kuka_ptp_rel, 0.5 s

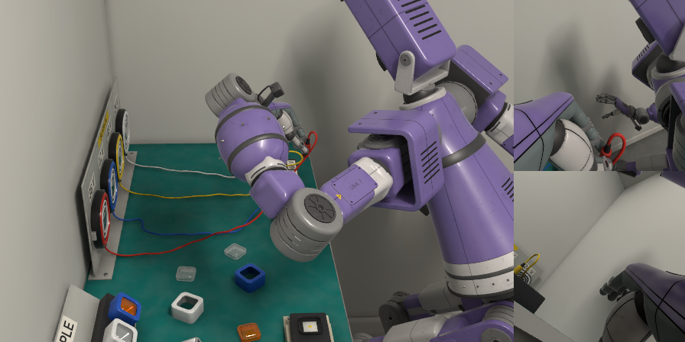R joints -29 13 -3 134 7 37 -3, 298 -161 23, 93 16 -34, 34 6 94, 96, tips 15 -12 123, 21 106 124, 4 106 125, -13 107 122. L joints 108 99 -46 123 156 -91 -9, 243 248 283, -54 -29 -79, -48 88 0, 2, tips 15 -34 125, 16 -57 126, 7 -45 62, -10 -43 55. Torso joints 317. Base. Camera -412 1272 954, 51 -68 -52, -79 -61 2

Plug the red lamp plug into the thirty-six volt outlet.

R: PTP_REL {A1 -0.01, A2 0.00, A3 -0.03, A4 -0.14, A5 -0.02, A6 0.14, A7 0.00}
L: PTP_REL {A1 -1.22, A2 -17.89, A3 -1.12, A4 -0.86, A5 -11.71, A6 9.88, A7 13.82}
L: GRIP(0.0)
L: SET_thumb({thumb_x -0.1, thumb_y -2.9, thumb_z -1.5})
L: SET_index({index_x 0.3, index_y 2.7, index_z -1.4})
